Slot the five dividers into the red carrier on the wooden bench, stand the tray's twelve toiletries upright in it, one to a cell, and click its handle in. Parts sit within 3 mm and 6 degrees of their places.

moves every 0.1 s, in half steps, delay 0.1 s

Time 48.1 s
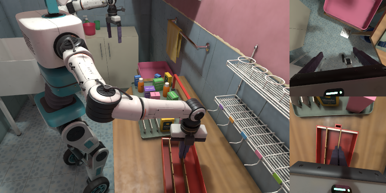C538 R545665359500600500600500498002e476577340 L445619579500600500565500424128e371563575

hold
R500506500
hold
hold
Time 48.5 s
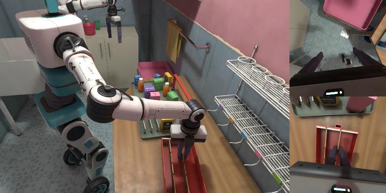C538 R545666360500600500600500499015e476577341 L446619579500600500565500424128e371563575

hold
R500490500
R500476500
R496458502
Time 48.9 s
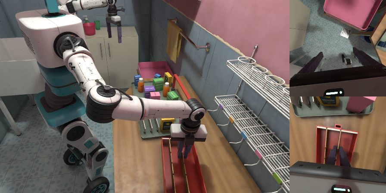C538 R545664360500600500600500499015e475577340 L446619579500600500565500424128e371563575

R490446510500500500506
R464456535500496500500
R436474559501494502500e464508483
R424484570501494502500e462512484
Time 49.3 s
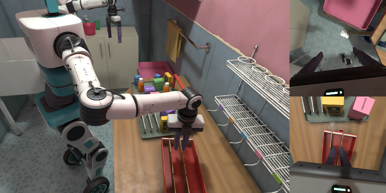C538 R538655367500600500600500501021e469578337 L446619579500600500565500424128e371563575

R422488575500492500500e472510490
R426488582500492500500e484506495
R432488586501492502500e497502499
R440488591502490504500e516494505
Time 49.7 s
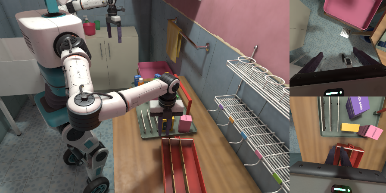C538 R522652384501600499600499507021e465579335 L446619579500600500565500424128e371563575

R448486593502488504500e534492513
R458484588501488502500
R470486579501490502500
R480490560501494502500
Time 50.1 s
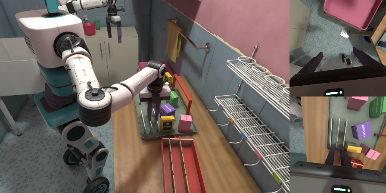C538 R513648403500600499599500515021e474576339 L446619579500600500565500424128e371563575

R489494540503496501500
R495496521
hold
R501500502
